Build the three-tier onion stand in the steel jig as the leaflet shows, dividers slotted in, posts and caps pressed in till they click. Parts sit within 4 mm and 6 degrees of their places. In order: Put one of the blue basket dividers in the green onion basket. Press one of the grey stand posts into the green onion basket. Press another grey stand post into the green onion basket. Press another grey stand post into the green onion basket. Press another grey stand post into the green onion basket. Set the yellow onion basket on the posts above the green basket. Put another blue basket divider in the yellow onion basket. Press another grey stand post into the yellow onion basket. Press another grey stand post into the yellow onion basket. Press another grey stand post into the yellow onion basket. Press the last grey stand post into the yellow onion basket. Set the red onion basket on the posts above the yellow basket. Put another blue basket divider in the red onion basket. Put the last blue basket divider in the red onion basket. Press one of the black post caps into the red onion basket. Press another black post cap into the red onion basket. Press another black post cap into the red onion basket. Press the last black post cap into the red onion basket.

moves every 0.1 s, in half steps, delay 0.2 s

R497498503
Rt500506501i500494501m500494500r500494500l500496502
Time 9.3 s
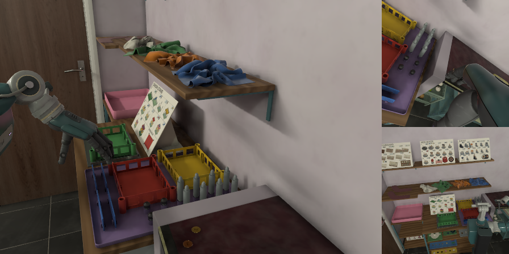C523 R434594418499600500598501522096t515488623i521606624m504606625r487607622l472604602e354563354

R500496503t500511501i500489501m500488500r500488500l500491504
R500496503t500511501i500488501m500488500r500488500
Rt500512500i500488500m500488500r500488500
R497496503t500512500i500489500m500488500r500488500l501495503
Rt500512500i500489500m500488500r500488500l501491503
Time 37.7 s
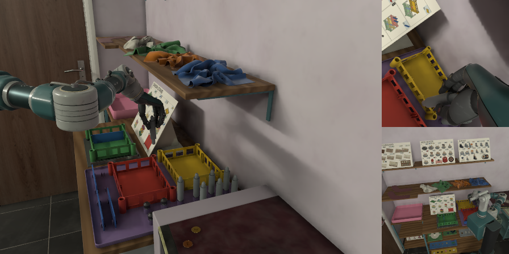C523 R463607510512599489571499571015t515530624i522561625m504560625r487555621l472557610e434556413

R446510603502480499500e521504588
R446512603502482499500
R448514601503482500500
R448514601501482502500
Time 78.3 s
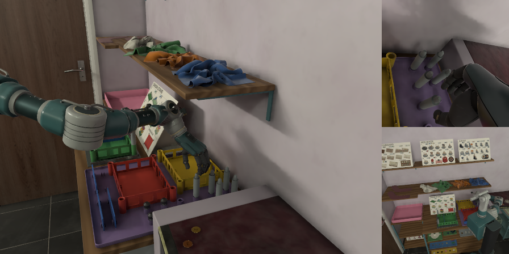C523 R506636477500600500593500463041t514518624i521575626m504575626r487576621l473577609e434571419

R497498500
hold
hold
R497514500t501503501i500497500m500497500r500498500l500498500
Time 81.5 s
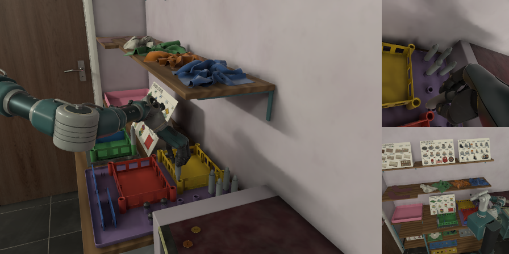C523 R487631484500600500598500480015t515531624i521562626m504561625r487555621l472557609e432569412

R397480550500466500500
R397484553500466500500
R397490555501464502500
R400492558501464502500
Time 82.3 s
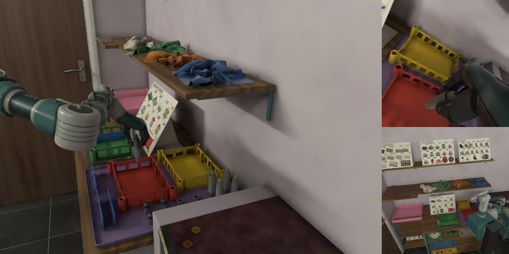C523 R447625505499600501596500527015t515531624i521562626m504560625r487555621l472557609e433569414

R405506564501466502500e512526559
R405506564501466502500e511526562
R406506566503466500500e508526570
R403508566502468499500e506528577
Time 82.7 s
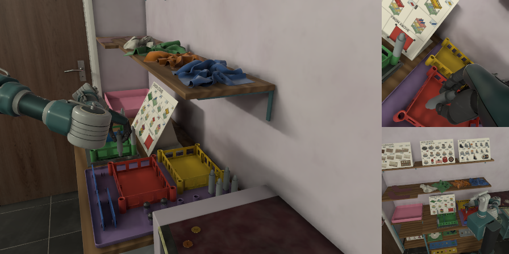C523 R427626518499600502587500550015t515531624i521562626m504560625r487555621l472557609e436574425

R403506566502470499500
R405506567501470502500
R408508565501472502500
R412508561500476500500e489524584
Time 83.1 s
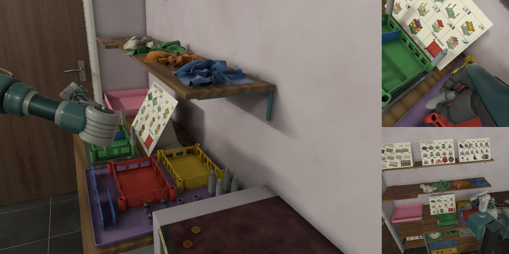C523 R411627530499600502575499566015t515531624i521562626m504560625r487555621l472557609e437580442

R427508548500482500500e487516570
R448506535500488500500e490510549
R470504518503492500500
R488502508
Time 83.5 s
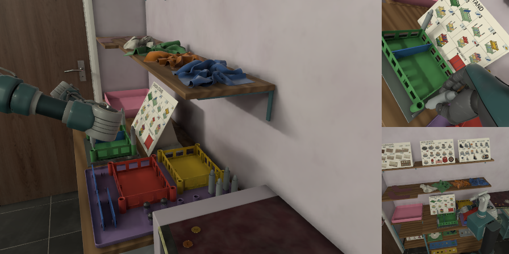C523 R392629543498600502562500579015t515531624i521562626m504560625r487555621l472557609e434585459

hold
hold
hold
hold
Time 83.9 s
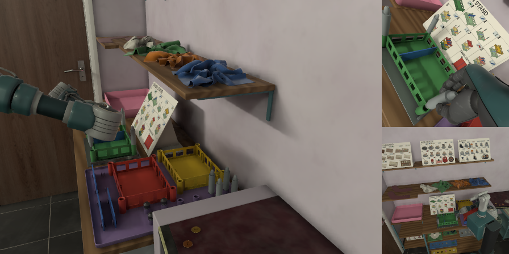C523 R390629544498600503560499580015t515531624i521562626m504560625r487555621l472557609e433586462

hold
Rt501517495i500487496
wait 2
R499508498497500497500
R500514497496500495500
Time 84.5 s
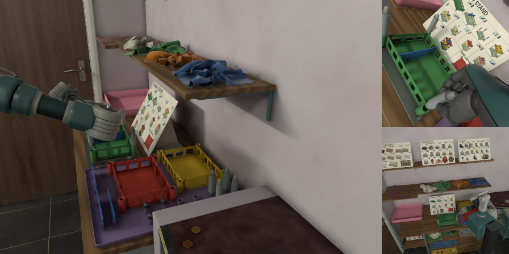C523 R390629544498600503560499580015t515531624i522562626m504560625r487555621l472557609e433586462

R500518497496500495500
R499516498
R497518500
R497522500
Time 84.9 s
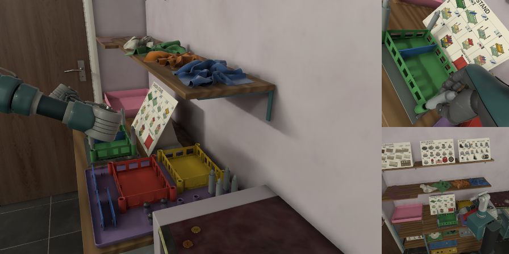C523 R391632544500600501560499580015t514531624i522562626m504560625r487555621l472557609e433587462

R497526500
R497528500
R497526500
R499522498
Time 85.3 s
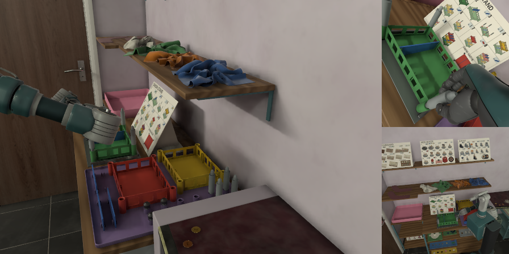C523 R391637544500600501560499580015t514531624i522562626m504560625r487555621l472557609e432589462

R499512498t503517495
hold
R497508500
hold
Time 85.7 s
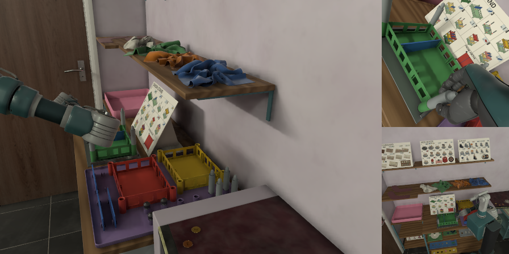C523 R391640544501600501560499580015t515531624i522562626m504560625r487555621l472557609e431591461

Rt503521493i499486495m501494497
R497516497t504530488i498480492m501491496
R497526497t505531487
R497530497t505531487i498479492e499506496
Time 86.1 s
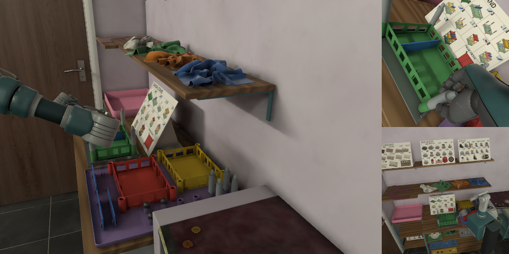C523 R391640544501600502560498580015t515531624i522562626m504560625r487555621l472557609e431591461

R497532497t504533486i499481493
hold
hold
R500522497
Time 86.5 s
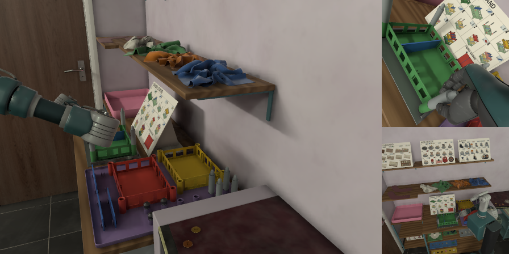C523 R390641544501600503560497580014t514532624i520562625m504560625r487555621l472557609e431591461

R500514497
R500512497
hold
hold
R499506498
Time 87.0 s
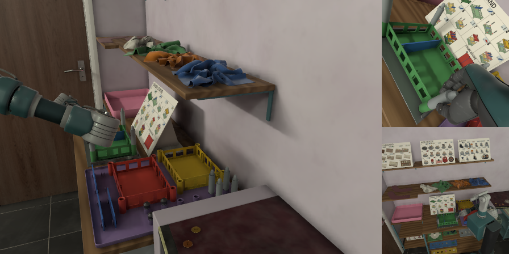C523 R390640544501600502560498580014t514532624i520562626m504560625r487555621l472557609e431591461

R499500498
R499494498
R499488498
R499488498
hold
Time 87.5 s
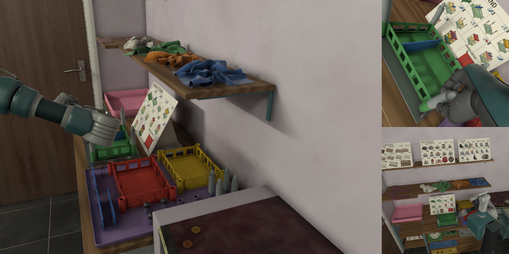C523 R390640544500600501560499580014t514532624i520563626m504561625r487555621l472557609e432590461

hold
R497504500t503524491i500484495m500492497
R499510498t501508498i500494499m500497499
R499510498t500499500i500501500m500501500r500501500l500501500
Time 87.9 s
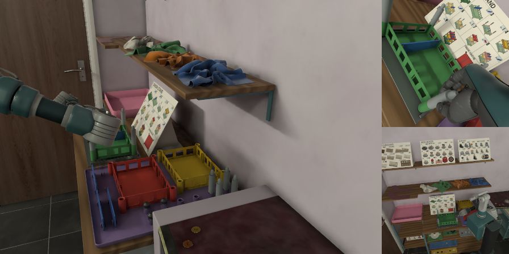C523 R391639544500600501560499580014t514533624i520563626m504561626r487555621l472557609e432590461

Rt500499500i499501500m500502500r500502500l500502500
R500502500t500499500i499502500m500502500r500503500l500503500
R500498500t500499500i499502500m500503500r500503500l500503500
R498480501t499495499i500505499m500505500r500507500l500507500
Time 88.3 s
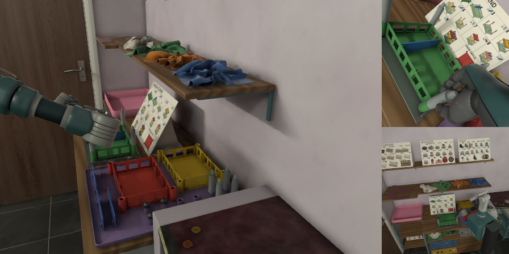C523 R391640544500600501560499580019t515530625i520565626m504563626r487556621l472558609e431591461

R497460500t499492499i501507499m500507500r500512500l501509500e508478506
R496446501i501504499r500510500l500508500e511472509
R497446500t500497501i501501500m500502500r500507500l500508500e511472506
R509462495500502500500t501500501
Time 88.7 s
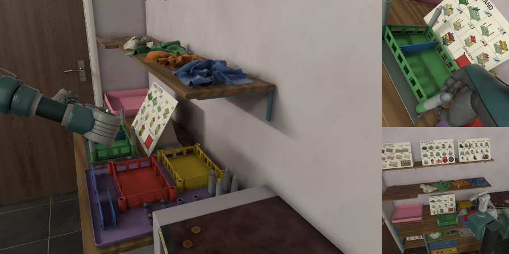C523 R391635544500600501560499580030t514524624i520571626m504569626r487566621l473566609e432589461

R528482486502504499500
R554494477503506497500
R574498470502510496500
R589502465502512496500
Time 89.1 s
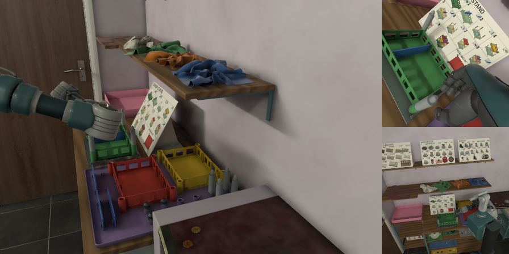C523 R395629542501600502561498579032t515523625i521570626m504570626r487570621l472572609e434584460

R594508465503514495500e510476417
R597512465505514493500e505476421
R599516467505516493500e501480428
R599520467505516493500
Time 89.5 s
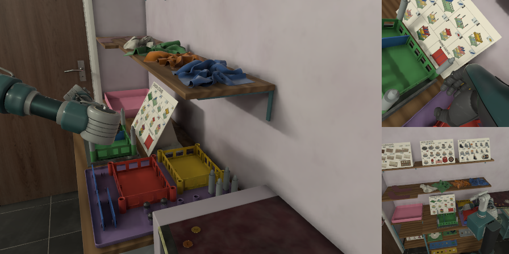C523 R414630535504600504568495573032t515523625i521570626m504570626r487570621l472572609e437581445

R598524470505516493500
R595528472505516493500
R595530475505516493500
R597532477505516493500
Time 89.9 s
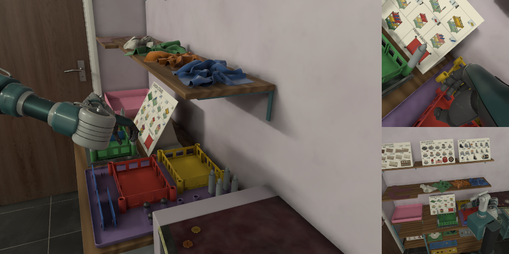C523 R435634529509599506575489565032t515523625i521570626m504570626r487570621l472572609e436578432

R597534477505516493500e496498480
R596534480505516493500e498498489
R596532480503514495500
R595528481505514496500
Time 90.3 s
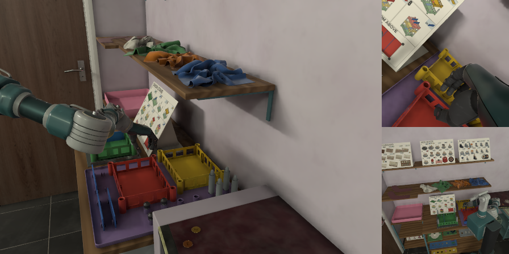C523 R455641524514599508581484556032t515523625i521570626m504570626r487570621l472572609e435578426

R591524482505512496500
R570516486503510495500
R549508489502506496500
R524502495
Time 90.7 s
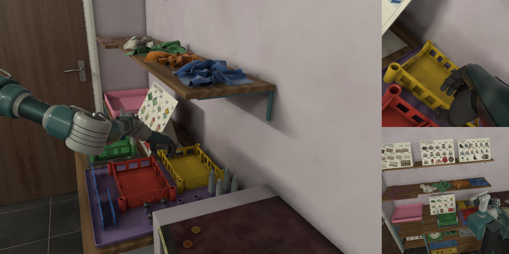C523 R475647521517598509586481548032t515523625i521570626m504570626r487570621l472572609e434578425

R510500496
hold
hold
hold
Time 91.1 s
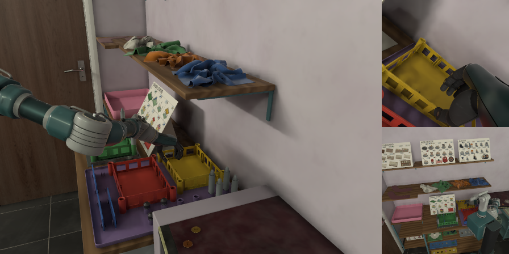C523 R480648520518598509586480546032t515523625i521570626m504570626r487570621l472572609e434579426

R497514503502502499500t500507500i500494500m500494500r500496500l500495500
R497530505
R497546505t500507500i500494500m500494500r500496500l500495500e498518515
R498546504t500506500i500494500m500494500r500496500l500494500e498518515
R498542501t500506500i500494500m500494500r500496500l500494500e496518514
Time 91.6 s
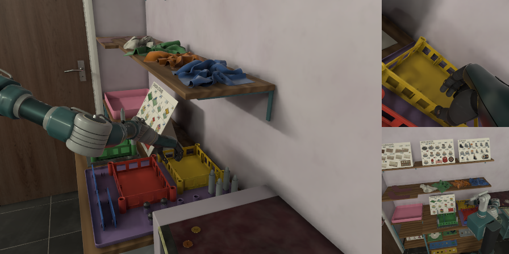C523 R480651520518598509587479546023t515528625i521566626m504565626r487567621l472569610e434581427

R497536500t500506499i500493499m500494499r500496500l500494500e495518510
R497520500t500506499i500493499m500493499r500495500l500494500e497510505
Rt500501500i500494500m500494500r500496500l500494500
Rm500495500r500495500l500494500
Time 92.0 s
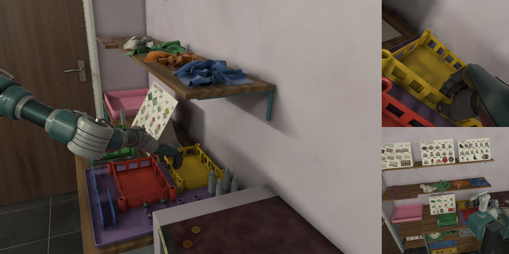C523 R481660521518598510587479546009t515534625i521559626m504558626r487563621l472562610e433584430

Ri500495500m500496500r500495500l501498500
Rt500506498i500498499m500499499r500491500l501498499
Rt501513495i499496497m501499498r500492500l501497499
Rt502518493i499494496m501498498
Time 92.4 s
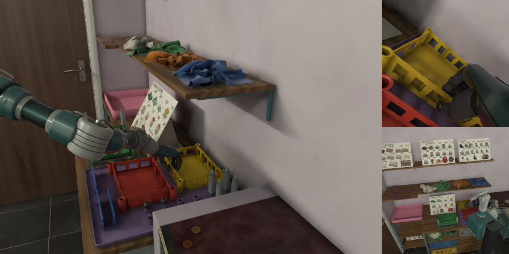C523 R481661521519598510586479546002t515535625i521553626m504552625r487557621l472557610e433585430

R497496500502502499500i499493497l501497499
R497486500503502495500t501515495m500497499
R496474498506500489500t501514495i500492497r500499500l501497499
R496466498508500485500
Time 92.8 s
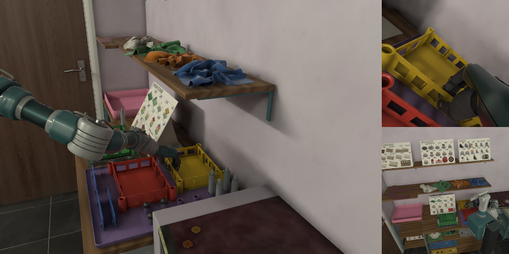C523 R480661521519598510587479546000t516539623i521553625m504552624r487549621l472557610e433585430

R496460498508502485500
R494452500508502482500
R496444498510500481500
R496442498510500481500
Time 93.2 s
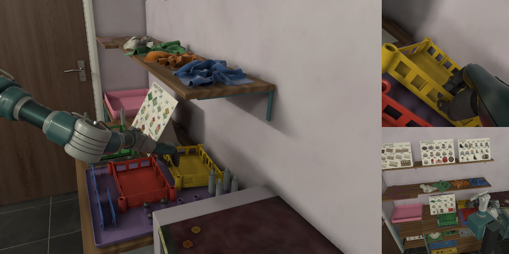C523 R480656521526595514584470544000t516538624i521553625m504551624r487548621l471558610e433584427

R496448498510500484500
R494468500
hold
R497494503500502497500
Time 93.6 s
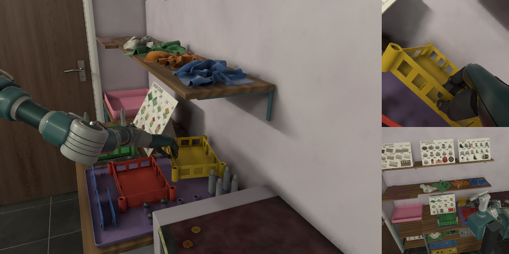C523 R480645520537591520580458542000t516538624i522554625m504551624r487548621l472556609e432583422

R497498500t499515495i499490496l502498499e503496503
R497496500500500497500
hold
R494494500
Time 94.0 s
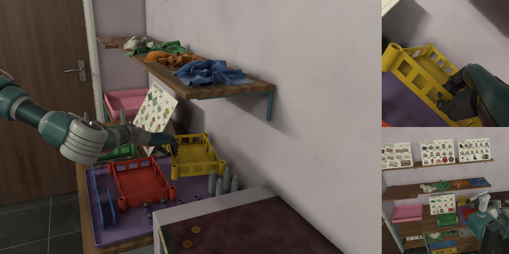C523 R480644520538590520580457541000t517538624i521554625m504550624r487548621l472556609e432583422

R482482497500500497500l501499500
R465464493502498496500
R441446488
R419438483499496496500
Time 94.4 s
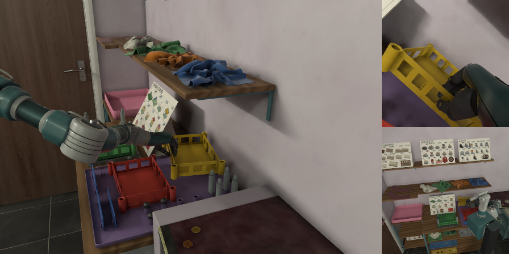C523 R479643520538590520580456542000t516538624i522554625m504550624r487548621l472556609e432582422

R405436482499496496500
R400438486
R396442490500496497500e499484487
R394446494500496497500t498514495l502498499
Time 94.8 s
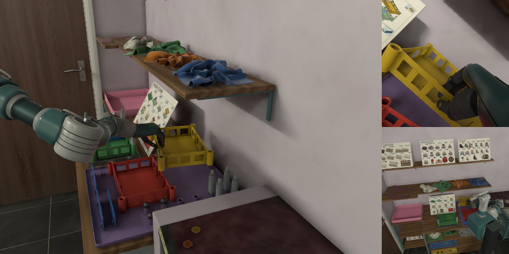C523 R465631517540589521578455543000t516538624i522554625m504551624r487548621l472556610e431578415

R391452500500496497500
R387456508500494497500
R388462521
R390466532500496497500e512544580
